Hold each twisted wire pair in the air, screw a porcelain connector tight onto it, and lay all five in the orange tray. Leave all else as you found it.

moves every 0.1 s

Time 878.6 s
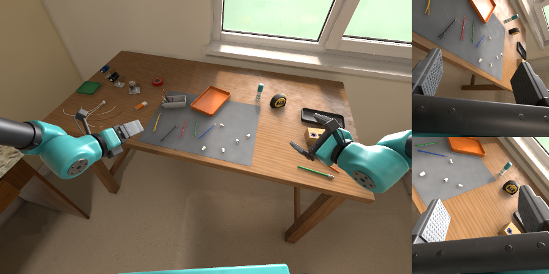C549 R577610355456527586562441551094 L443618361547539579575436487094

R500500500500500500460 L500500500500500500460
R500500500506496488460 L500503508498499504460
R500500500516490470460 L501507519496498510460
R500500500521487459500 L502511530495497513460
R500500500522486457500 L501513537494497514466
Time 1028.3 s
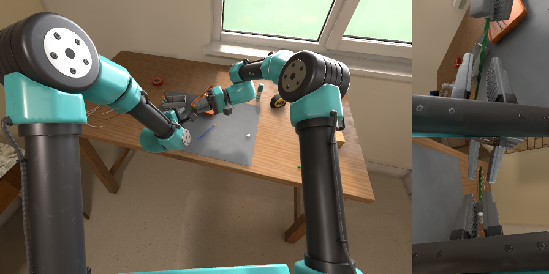C549 R493632406405523478479403489011 L479635402532528590529588463021

R500500500549488512500 L496501500489503497500
R500500500549489511500 L496501499489503497500
R500500500549489511500 L497501499490503497500
R500500500549488511500 L497500500490503497500
R500500500549488511500 L497501500490504498500
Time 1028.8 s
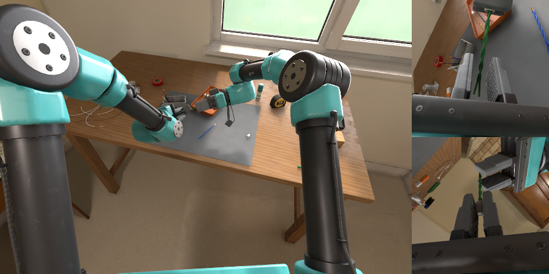C549 R493632406405523478508452413011 L477636401540543581531577444021

R500500500549488511500 L496501499490503498500
R500500500548488511500 L496501499490503497500
R500500500549488512500 L497501500489503497500
R500500500549488512500 L497501500489503497500
R501500500549488511500 L496500499490503497500
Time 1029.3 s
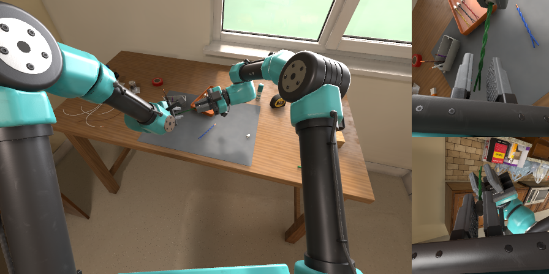C549 R493632406405523478530544416011 L475636401547555569531562429021

R500500500543490510500 L496501499491503498500
R500500500524494506500
R500500500
R500500500501500500500
L500500500500500499479
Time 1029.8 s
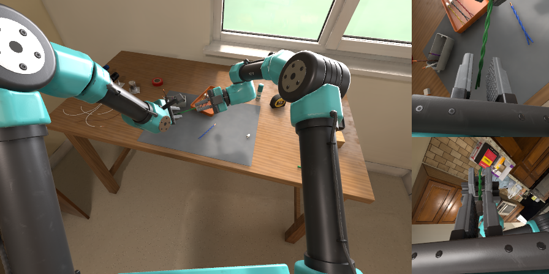C549 R493632406405523478532570436011 L474636401549559564531558424021

hold
hold
hold
hold
hold
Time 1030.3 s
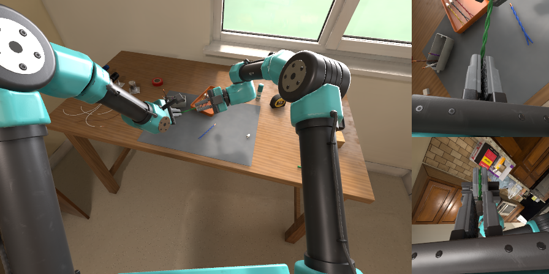C549 R493632406405523478531570436011 L474636401549558564531557424005

R500500500494502498500 L500500500501500501500
R500500500475506494500 L500500500505499501500
R500499500458510491500 L500500500508498501500
R500500500451512489500 L500500500509498502500
R500500500452512489500 L500500500509498503500
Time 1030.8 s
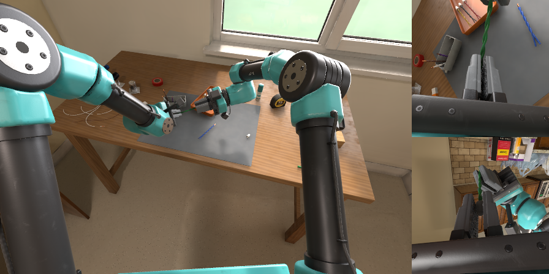C549 R493632406405523479525513404011 L474636401546551572531567433004

R500500500451511489500 L500500500509498503500
R500500500450511489500 L500500500509498502500
R500500500451512488500 L500500500509498502500
R500500500452512488500 L501500500510498502500
R500500500451512489500 L501500500510498502500
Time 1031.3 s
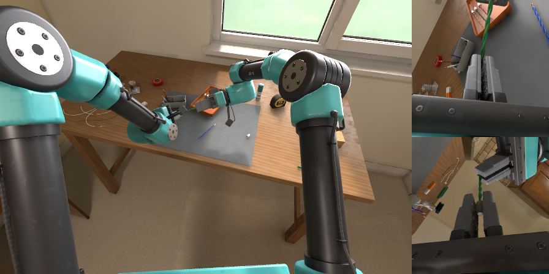C549 R493632406405523479497426432011 L474636401541539583531579447004

R500500500451512489500 L500500501509498503500
R499500500450512489500 L500500500509498503500
R499500500451511489500 L500500500509498502500
R500500500452512489500 L501500501509498502500
R500500500452512489500 L501500500509498502500
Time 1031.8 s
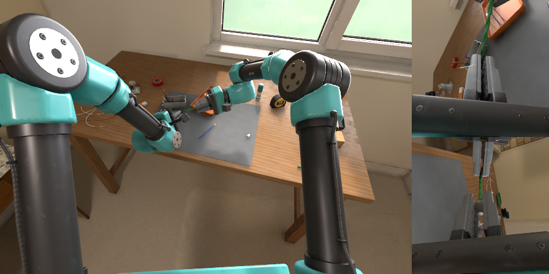C549 R493632406405523479472407522011 L474636401536525590530588463004

R500500500451512489500 L500500500509498502500
R499500500450512489500 L500500500510498502500
R499500500451512489500 L500500500510498503500
R500501500452511489500 L501500500509498503500
R500500500451511488500 L501500501509498502500
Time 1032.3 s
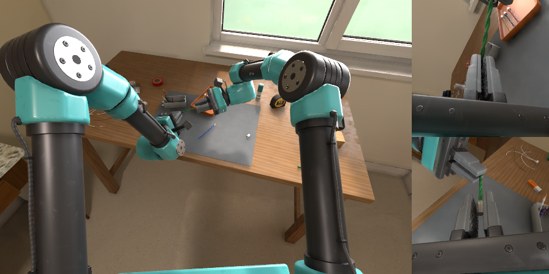C549 R493632406405522478472471592011 L474636401531510595527595481004

R500500500450512488500 L501500501509498502500
R499500499450512488500 L500500500510498502500
R499500499451512489500 L500500500510498502500
R499500500452512489500 L500500501509498502500
R500500500451512489500 L500500501509498502500
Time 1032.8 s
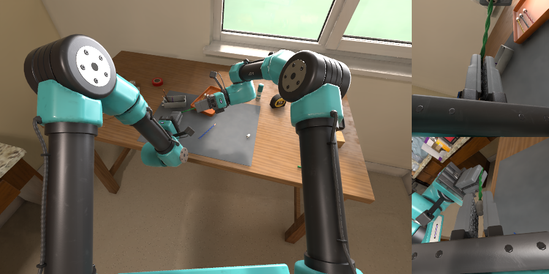C549 R493632406405523479498563578011 L474636401527494596523597500004

R499500500452511489500 L500500500509498502500
R499500500451511489500 L500500500509498503500
R500500500451512489500 L501500500510498503500
R500501500451512488500 L501500501510498502500
R500500500452512488500 L500500500509498502500
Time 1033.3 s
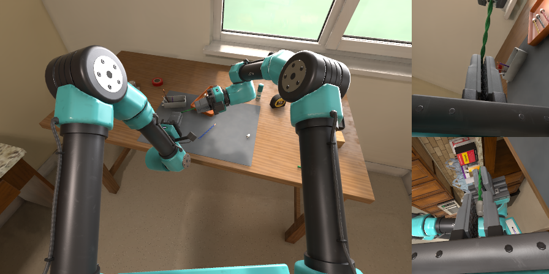C549 R493632406405523478525597493011 L474636401523478595519597518005

R500500500467508493500 L500499500506498501500
R502499500487503497500 L500500500503499500500
R503500500
hold
L499500500
hold
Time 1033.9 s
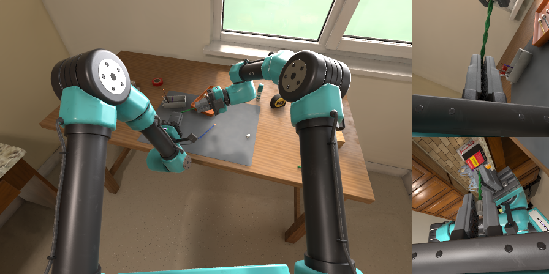C549 R493632406405523478528592473011 L474636401523474594518596522004

R502500501500500500515
hold
hold
R500499500
R501499500
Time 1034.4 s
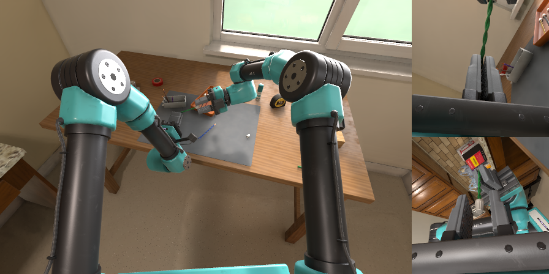C549 R494632406405523478528592473026 L474636401522474594518596522004

R511497502
R524495506 L501500501
R537491509501500500500 L503501505495498497500
R544489510 L505503510488495494500
R548489505 L508504514485492492500
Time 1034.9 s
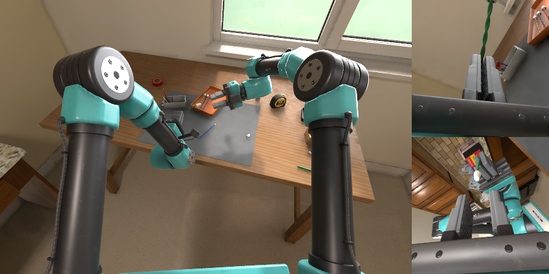C549 R512627410405523479529592473026 L476637404516484597523597512004

R547491498501499501500 L510505517484492492500
R531494496516496504500 L511505518485492492500
R511499498536491508500 L510505518485492492500
R500500499547488511500 L510505518485493492500
R499500500550488512500 L510505518485493492500
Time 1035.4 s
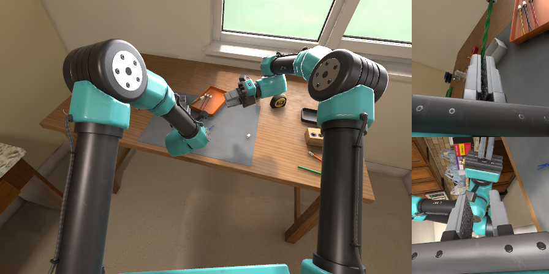C549 R522625408405523478516594529026 L481640414502510599538592490004

R500499500549488512500 L510505517485493492500
R500500500549488511500 L511505516485493491500
R500500500549489511500 L511505516485494491500
R500500500549488512500 L511506516485494492500
R500500500540490509500 L511506516486494492500
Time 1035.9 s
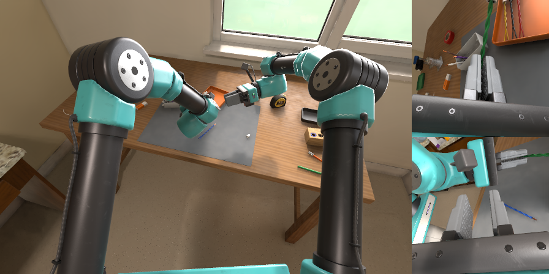C549 R522625408405523478486532594026 L487643423493538592554579472004

R500500500520495504500 L511506516486494491500
L511506516486494490500
L512507516486494490500
L512508516487494490500
L511508517487495489500
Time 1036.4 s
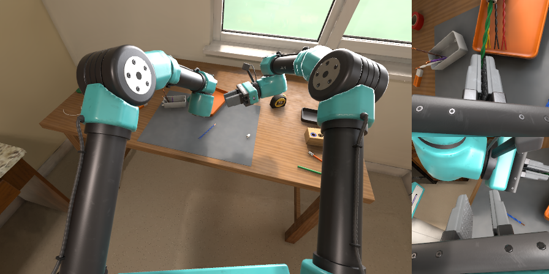C549 R522625408405523478483522596026 L494647432492562578572558462004

L512508517487495489500
L512508516488495489500
L512509515488495489500
L510511516487494489500
L511513515487495489500
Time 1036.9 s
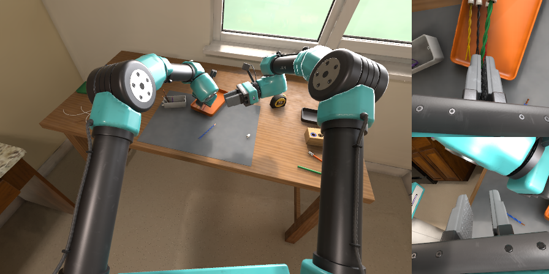C549 R522625408405523478483523596026 L501651441499580560586532459004

L510514513487495489500
L509516510486495489500
L506516505486496489500
L504514502488497490500
hold
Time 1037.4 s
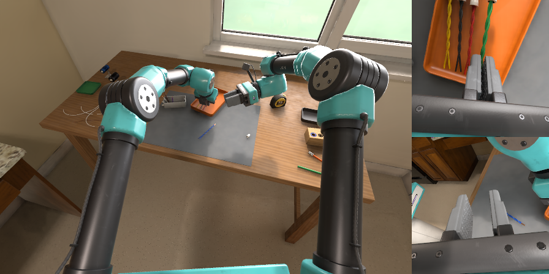C549 R522625408405523478483523596026 L505658445512590541592505462004

hold
R500500500
hold
L500505500
L500515500
L500519500
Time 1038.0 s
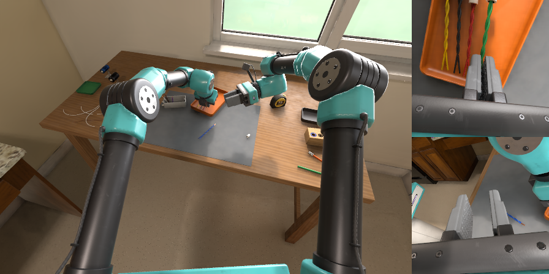C549 R522625408405523478483523596026 L505661445512590541592505461004

L500514500
L500508500
L500504500
L501502499500500500511
L503501499
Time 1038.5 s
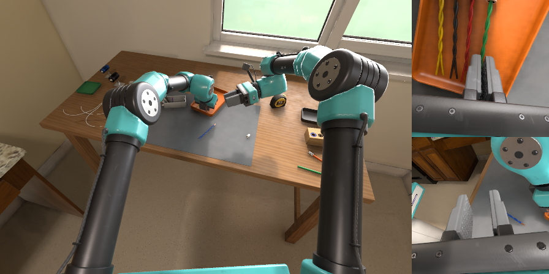C549 R522625408405523478483523596026 L506666445512590541592505461006

L504501498
hold
hold
hold
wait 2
R505503499504496495500 L499487497
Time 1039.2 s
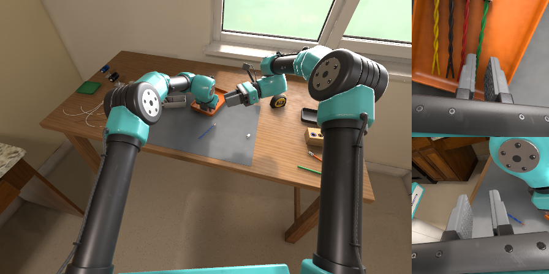C549 R523626408406524478483522596026 L506666444512591541592505461015

R510507498509493489500 L499475494500500500513
R513509497511492487500 L500472488499503500500
R515513496510491487500 L501478480498508499500
R515514495510491487500 L502481469498510499500
R514515495510491486500 L504486458497509500500
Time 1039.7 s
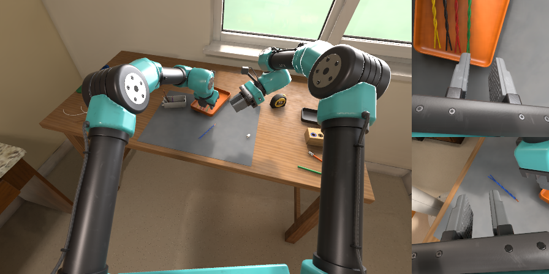C549 R530632406419551471471509595026 L507653433517591537587504451028

R513515496511491486500 L505494453497510500500
R513515496511491487500 L505504453497510499500
R514515496510491487500 L504513463497509499500
R513516496510491487500 L503517475497509499500
R513517496510491486500 L501513487498506500500
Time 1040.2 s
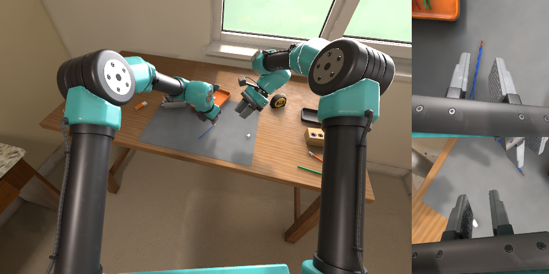C549 R538641404440575471456499590026 L509657413524593529578500437028

R513516496510491486500 L500504496
R513515497510491487500
R512515497510490487500
R512516497510491487500
R512516497510491487500
